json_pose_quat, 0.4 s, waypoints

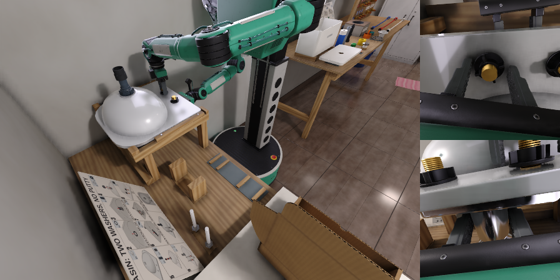R 514 -126 177, 99 8 12, 9 -100 -1, 44. L 506 -177 245, 0 0 -100, 22 98 0, 50. Base. Camera 879 667 751, -43 -56 -70, -76 65 -5
{"right": {"position": [0.514, -0.126, 0.177], "rotation": [0.035, -0.662, -0.025, -0.748], "gripper": 0.044}, "left": {"position": [0.506, -0.177, 0.245], "rotation": [0.001, -0.110, -0.994, -0.001], "gripper": 0.050}, "base": [0.000, 0.000, 0.000]}

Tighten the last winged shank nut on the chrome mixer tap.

{"right": {"position": [0.514, -0.126, 0.178], "rotation": [0.035, -0.661, -0.026, -0.749], "gripper": 0.025}, "left": {"rotation": [0.003, 0.302, -0.953, -0.001]}}
